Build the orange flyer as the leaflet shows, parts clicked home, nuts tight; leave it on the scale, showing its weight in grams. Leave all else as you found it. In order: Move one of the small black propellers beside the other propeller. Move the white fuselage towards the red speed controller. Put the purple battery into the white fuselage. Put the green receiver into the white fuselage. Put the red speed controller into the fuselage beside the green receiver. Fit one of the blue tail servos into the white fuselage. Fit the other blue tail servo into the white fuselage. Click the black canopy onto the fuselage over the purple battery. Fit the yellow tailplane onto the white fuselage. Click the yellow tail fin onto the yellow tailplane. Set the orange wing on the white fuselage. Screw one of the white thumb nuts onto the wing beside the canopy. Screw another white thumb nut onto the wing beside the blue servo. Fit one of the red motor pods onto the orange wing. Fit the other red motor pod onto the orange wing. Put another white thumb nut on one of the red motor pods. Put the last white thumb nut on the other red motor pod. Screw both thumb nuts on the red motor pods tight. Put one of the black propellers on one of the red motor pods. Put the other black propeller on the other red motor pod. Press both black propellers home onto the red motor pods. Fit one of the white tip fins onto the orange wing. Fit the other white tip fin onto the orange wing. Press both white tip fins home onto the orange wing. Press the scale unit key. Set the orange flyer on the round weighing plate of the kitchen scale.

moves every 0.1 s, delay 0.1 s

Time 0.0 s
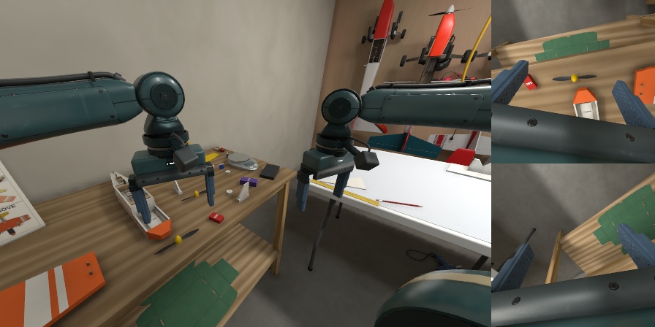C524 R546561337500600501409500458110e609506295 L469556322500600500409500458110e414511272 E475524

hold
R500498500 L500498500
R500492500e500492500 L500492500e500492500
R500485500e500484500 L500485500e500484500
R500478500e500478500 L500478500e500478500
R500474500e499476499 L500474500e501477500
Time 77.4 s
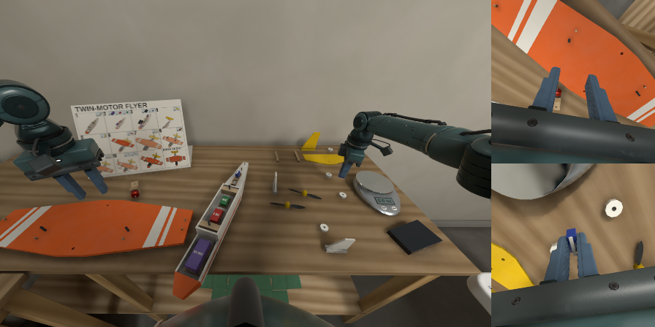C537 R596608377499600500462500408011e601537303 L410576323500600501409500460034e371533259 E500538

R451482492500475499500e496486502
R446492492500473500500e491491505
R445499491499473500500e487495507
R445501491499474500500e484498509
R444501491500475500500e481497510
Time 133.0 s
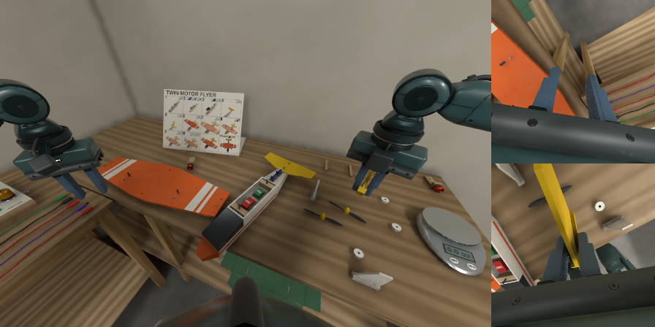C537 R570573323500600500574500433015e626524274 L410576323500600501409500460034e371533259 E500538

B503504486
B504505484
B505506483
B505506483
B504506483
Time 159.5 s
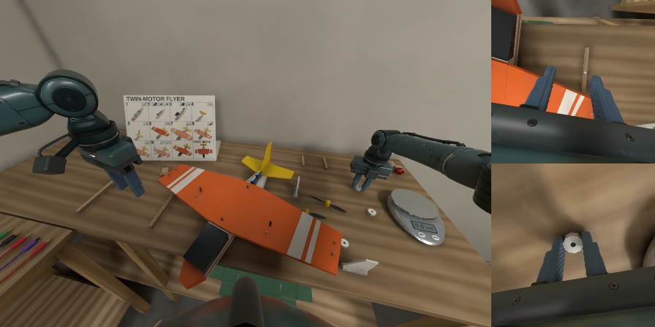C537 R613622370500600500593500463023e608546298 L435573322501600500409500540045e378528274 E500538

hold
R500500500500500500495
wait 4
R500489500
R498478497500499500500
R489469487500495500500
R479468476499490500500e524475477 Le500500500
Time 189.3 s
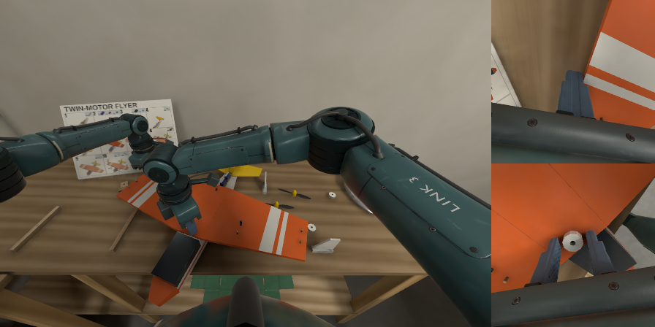C537 R463604317499600500570501429034e537532312 L417609372500600500485500401000e400541301 E500538

R500500500499437499500
R500500500499438499500
R500500500499438499500e500503500
R500500500499438499500
R500500499499437499500
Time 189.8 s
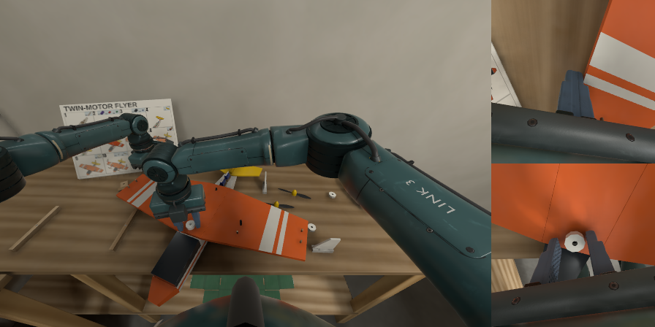C537 R463603317499600500595501532034e537534312 L417609372500600500485500401000e400541301 E500538

R500500499498445499485e499502500
R500500500499487500500
R500500501501533501500
R500501500501557501500
R500501500501562501500e502496500
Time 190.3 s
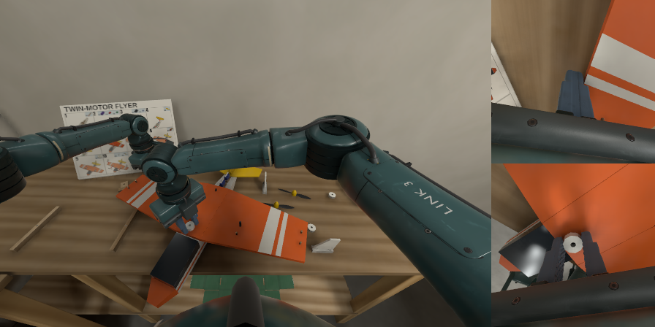C537 R464604317500600499572501570023e537535312 L417609372500600500485500401000e400541301 E500538

R500501500501563501495
R500501500502563501500e498492499
R500501500501562501500
R500501500501562501500
R500501500501563501500e497494499
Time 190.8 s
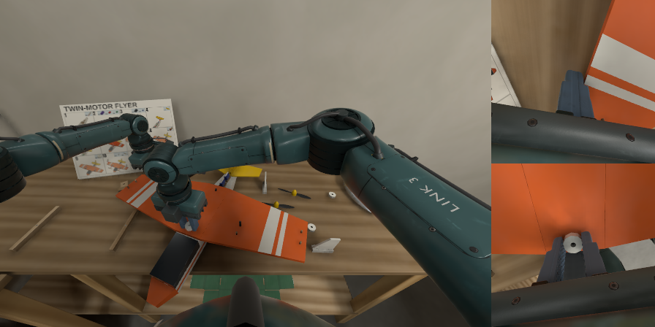C537 R464603317499600500594501466023e538533312 L417609372500600500485500401000e400541301 E500538

R500501501502563501500
R500501501502562501500
R500501501502562501500
R500501501502562501500e496492498
R500501501502563500500
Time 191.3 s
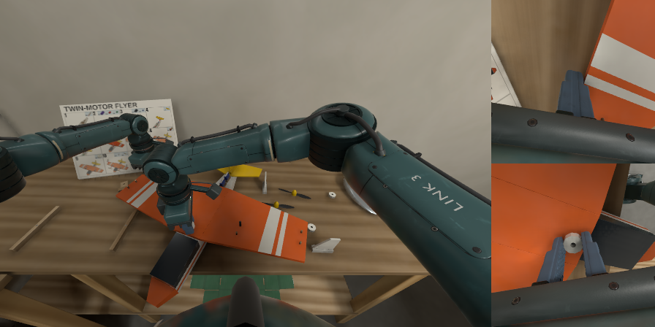C537 R464603317499600501511501401023e537531312 L417609372500600500485500401000e400541301 E500538

R500501501502563500500
R500501501502558501500e497493498
R500501501502538501500
R500500502501515500500
hold
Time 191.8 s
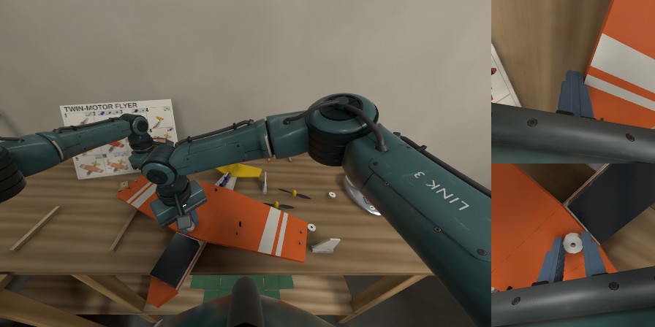C537 R463604317500600501423500436023e536527311 L417609372500600500485500401000e400541301 E500538

hold
R500501500501500500490
hold
hold
hold
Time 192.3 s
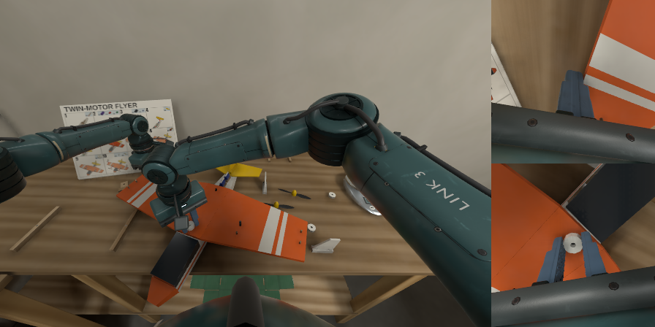C537 R463604317499600502422501438022e536527311 L417609372500600500485500401000e400541301 E500538

R500500500500503499500
R500500500500522500500
R500500500501542500500
R500500500502553500500e495490496
R500500500502555500500
R499500500502556501500
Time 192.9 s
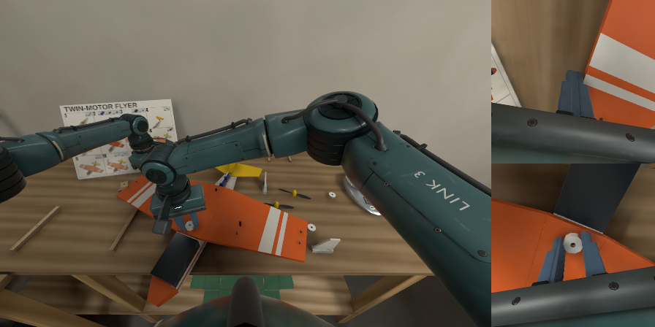C537 R463604317500600501402501482022e534526310 L417609372500600500485500401000e400541301 E500538

R499500500502556501500e495491496
R499500500502556501500
R499500500502552501500
R500500500501533501500
R500500501501513500500
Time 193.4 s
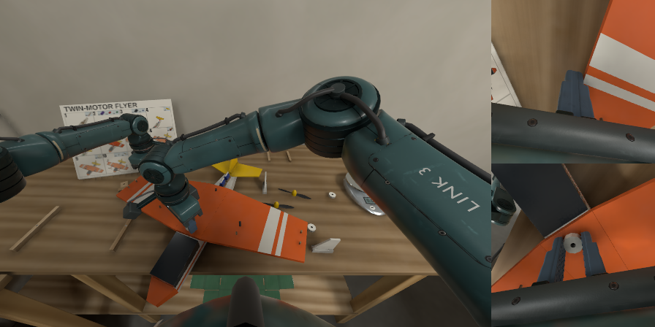C537 R463604317502600501430501572022e532522308 L417609372500600500485500401000e400541301 E500538

hold
hold
hold
hold
R500500500500479500512
R500500501499457500500e504503502
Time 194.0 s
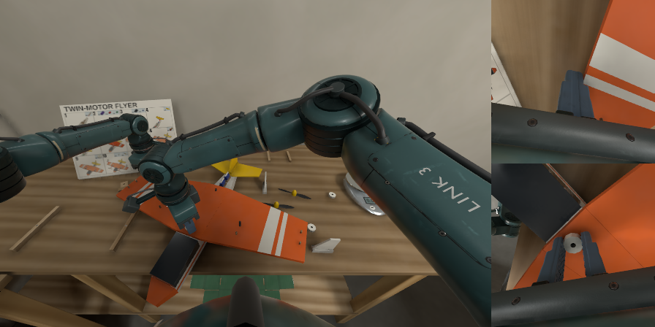C537 R463604317502600501437501578022e532521308 L417609372500600500485500401000e400541301 E500538

R500500500499446500500
R500500500500445499500
R500500499499445499500e504507503
R500500500499445499500
R500500500499446499500
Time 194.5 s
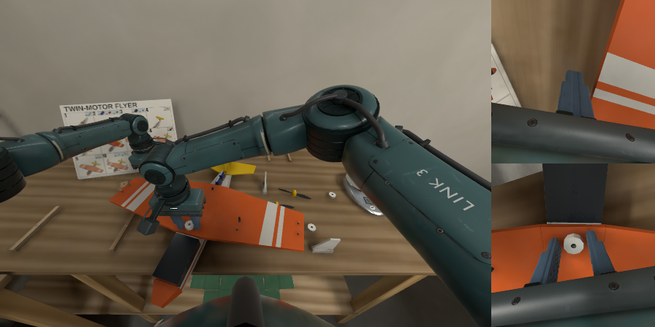C537 R463604317500600502400500493034e534525310 L417609372500600500485500401000e400541301 E500538

R500500500499446499500e503505502
R500500500499445499500
R500500500499445499500
R499500500499445499500e503507502
R499500500499445499500
